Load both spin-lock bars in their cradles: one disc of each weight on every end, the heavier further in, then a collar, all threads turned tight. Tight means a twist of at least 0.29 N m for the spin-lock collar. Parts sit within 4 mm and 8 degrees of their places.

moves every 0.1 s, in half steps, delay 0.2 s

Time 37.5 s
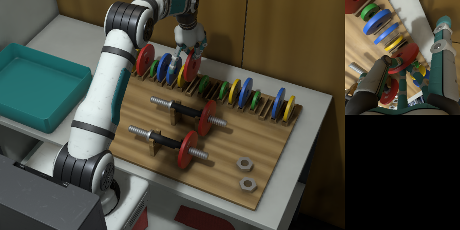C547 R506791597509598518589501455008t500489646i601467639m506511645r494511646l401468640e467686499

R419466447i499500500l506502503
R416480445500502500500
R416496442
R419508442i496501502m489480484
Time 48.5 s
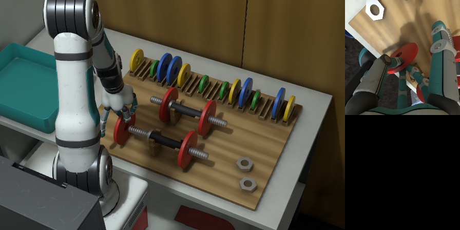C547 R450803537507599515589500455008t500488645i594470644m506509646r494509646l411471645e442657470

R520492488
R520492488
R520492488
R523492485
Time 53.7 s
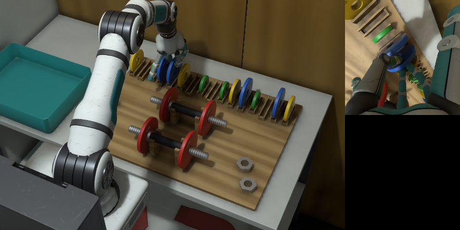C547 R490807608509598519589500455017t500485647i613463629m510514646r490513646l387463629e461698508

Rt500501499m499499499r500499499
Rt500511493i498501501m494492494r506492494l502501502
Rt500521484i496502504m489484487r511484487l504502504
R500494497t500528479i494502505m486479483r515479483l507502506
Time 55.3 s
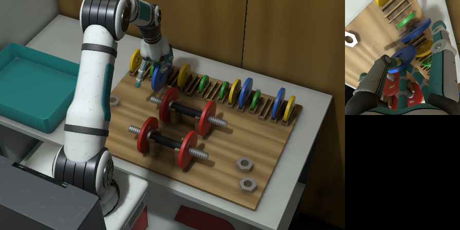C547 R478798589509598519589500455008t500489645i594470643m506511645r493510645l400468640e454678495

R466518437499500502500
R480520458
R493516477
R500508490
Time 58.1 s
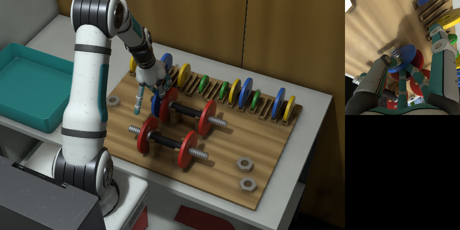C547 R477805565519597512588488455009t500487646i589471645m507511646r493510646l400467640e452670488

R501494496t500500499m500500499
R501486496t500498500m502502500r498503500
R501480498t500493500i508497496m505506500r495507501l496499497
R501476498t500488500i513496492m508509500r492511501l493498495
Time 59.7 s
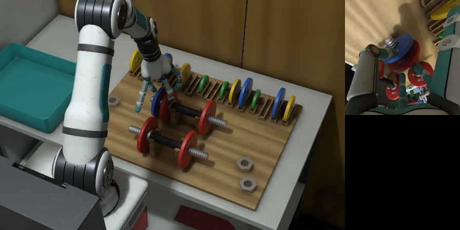C547 R482803563520598496587480456063t500461647i612463630m523531646r477532646l387463629e453672490

R525512485
R531504481
R528500484t500503499
R519498487
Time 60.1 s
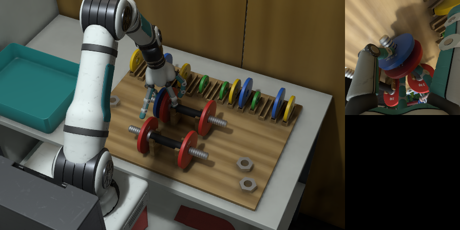C547 R485808561520598496587480456064t500458647i613463629m523531646r477532646l387463629e455675493

R509498492t500504499
R507498495
Rt500505499
Rt500506499
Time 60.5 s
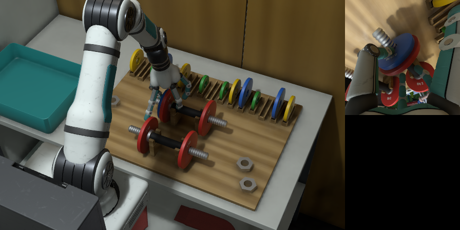C547 R489808559520598496587480456065t500458647i613463629m523531646r477532646l387463629e457674492

Rt500507499
hold
R501498496t500508498
R497494497t500509498
R493490502t500509498
R492480504t500509498
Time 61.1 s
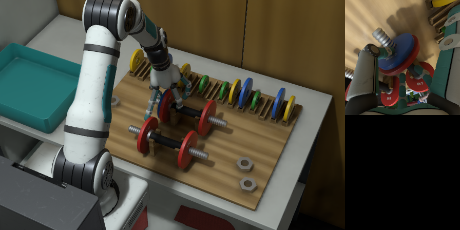C547 R489808559520598496588480456065t500458647i613463629m523531646r477532646l387463629e457674492

R492468504
R494452501
R497446503t500502500m499499500r501499500
R496464527504500501500t500498501m497496500r503496500
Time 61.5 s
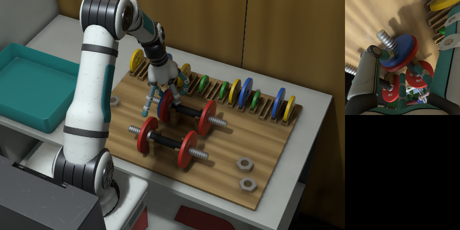C547 R487803560521598496587480456060t500465646i613463629m523531646r477532646l387463629e456673491

R493488559507500503500m495493500r505493500
R490500585511500506500t500497500m494491500r506492500
R490500598512498507500t500498500m493491500r507491500
R489498602515498507500m493491500r507491500
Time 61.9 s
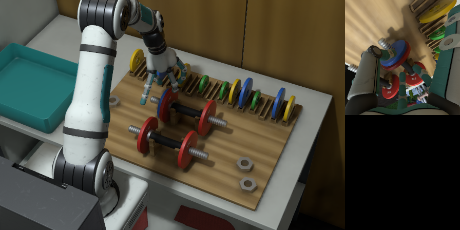C547 R486797569519598500588483455053t500464647i613463629m519527647r480527647l387463629e455672490

R489498602516498508500t500503499m499498499r501498499
R489500599520500511500t500515495i496501503m495493495r505493495l502501502
R490504598521500512500t500502500i501500500m499498500r501498500l500500499
R492506586515498507500t500501502i501500499l500500499
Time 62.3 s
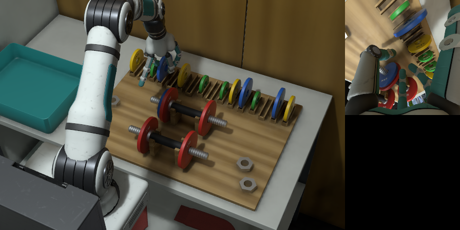C547 R483798593513599510589493455039t500465646i613463629m514519646r486520646l387463629e456682499

R493508569t500501502m500500502r500500502
R493510543t500507501r501498501
R496508520t500510500
R501504506t500506497i499500501m496494497r504494497l500500501
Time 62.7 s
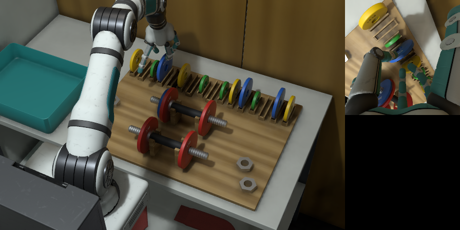C547 R482799609509598518589500455033t500470646i612464629m512517646r487518646l388464629e457695507

R502502501t500516491i496501504m490486492r511486491l502500502
R501500498t500501501i501500500m500501501r500501500l500500501
hold
Rt500493504m503506503r497506503
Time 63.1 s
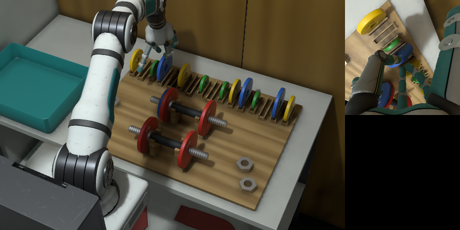C547 R481801613509598518589500455008t500485641i611464631m507508642r493509642l388464630e457699509

Rt500499501m502503501r498503502
R503500497
R501510496
R501522496m500499500r500499500
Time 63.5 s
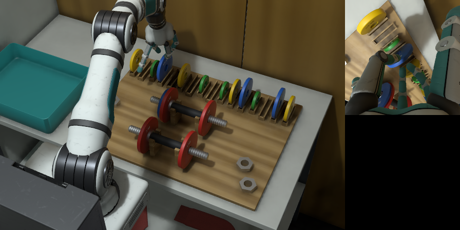C547 R481801613509598518589500455022t500480646i612464630m511515646r490515646l387463629e457698509

R499528494t500504500m498497500r502496500
R499524494r503496500
R501512496t500504500m497497500r503496500
Rt500504500m497496500r503496500
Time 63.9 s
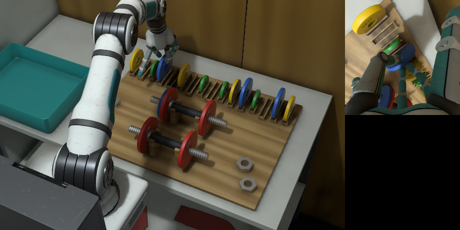C547 R481806612509598518589500455019t500482646i612464630m510514646r490514647l387463629e457700510

Rt500504500r500500499
R500498497m497496500r499501499
Rt500505497i501499499m497496497r504494497
Rt500515490i498500501m492488490r510485491l503501503
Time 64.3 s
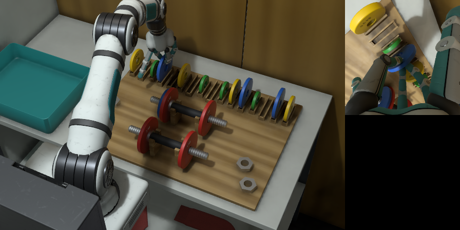C547 R481808612509598518589500455012t500486647i612464630m508511647r492511647l387463629e457701510

Rt500524482i495501504m487481483r515479484l506502505
R501486498t500526480i494502505m486480483r515479483l506502505
R500470497i494502505l506502505
R500456497i494502505r514480483l506502505
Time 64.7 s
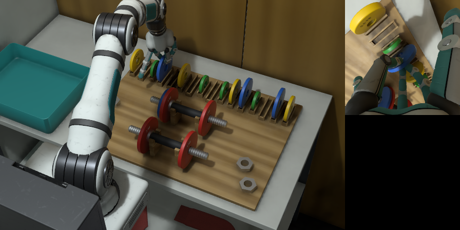C547 R481808612509598518589500455008t500488646i609464632m506510645r494510646l390464632e457701510

R498450490i494502504l506502505
R490456468i494502504l506502504
R479468444i494502504
R469478421t500525481i493502504r513479483
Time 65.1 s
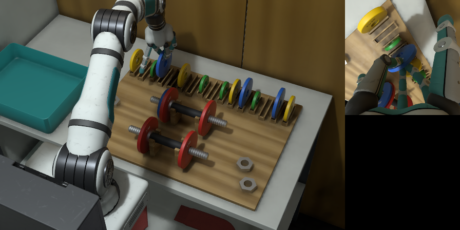C547 R480801611509598518589500455007t500488645i601467639m506510645r494510646l398467638e456697509

R462486407m487480484l504501502
R459490402l505502503
R460492400i496501502l506502503
R461492402
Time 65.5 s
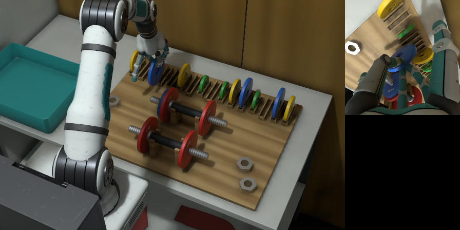C547 R474798596509598519589500455007t500488645i594469643m506510645r494509646l402468641e453682499

R461494402i497501502l504501502
R460494400
R460494400
R460496400499502502500
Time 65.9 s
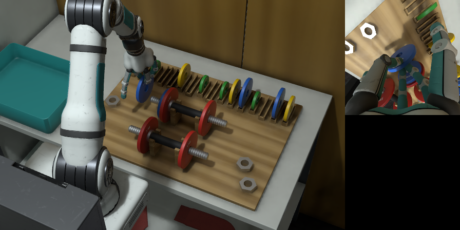C547 R464798572509598519589500455007t500488645i591470645m506510646r494509646l409470644e448669487

R460498403i501500499m488480483l502501500
R463502403
R465508407497500500500
R475516423i499501500
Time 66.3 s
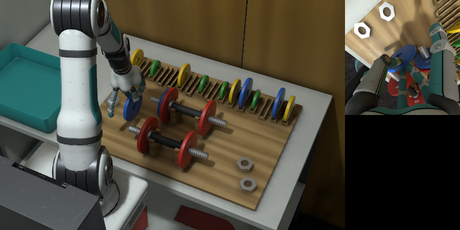C547 R455798552509598519589501454007t500488645i590470645m506509645r494509646l411471645e444660475

R485520446
R494516469
R499510486
R501504493
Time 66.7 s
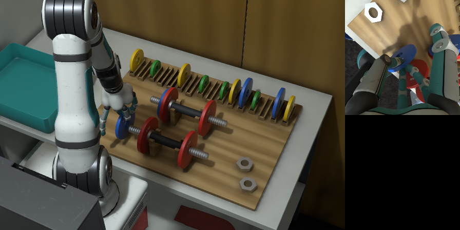C547 R450802538509598518589500455007t500488645i589471645m506509645r494509646l412472645e442657469

R501498496
hold
hold
R508494496
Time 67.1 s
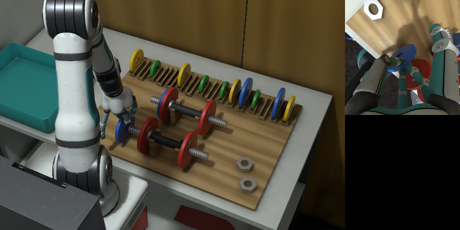C547 R450805536509598517589500454007t500488645i589471645m506509645r494509646l412471645e442657470

R515494494
R518494491
R516492490
R517494488501500498500
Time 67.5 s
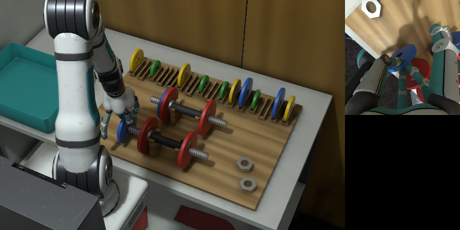C547 R452805536509598517589500454007t500488645i589471645m506509645r494509646l412471645e443657470

R517494488499500494500
R524494486495500491500
R528494484493500487500r512479484
R525496485493500487500
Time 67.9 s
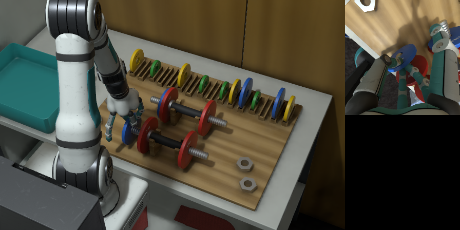C547 R455805534511598517589497455007t500488645i589471645m506509645r494509646l412472645e444657469

R517494488496500489500
R511494493
hold
Rm489479484
